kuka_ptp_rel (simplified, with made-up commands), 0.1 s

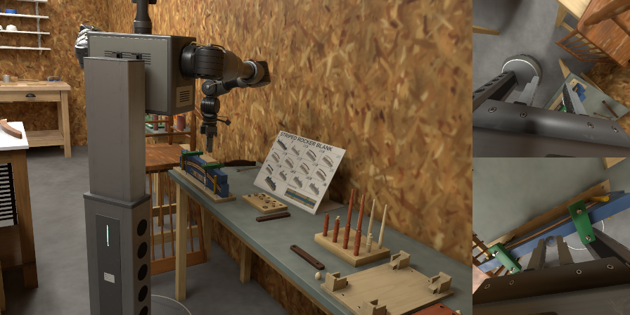R joints 84 12 -109 104 -72 -11 54, 438 -92 185, 0 -1 -100, -79 -62 0, 22. L joints 106 46 -117 121 -71 2 53, 448 316 307, 0 0 -100, 95 -32 0, 48. Torso joints 895. Base. Camera -1223 -903 667, 89 36 -27, 39 -92 5

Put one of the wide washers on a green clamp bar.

R: PTP_REL {A1 0.45, A2 -3.94, A3 -0.46, A4 -5.23, A5 0.71, A6 2.07, A7 -1.05}
R: GRIP(0.0)
L: PTP_REL {A1 0.06, A2 0.00, A3 0.02, A4 0.02, A5 -0.04, A6 0.06, A7 0.02}
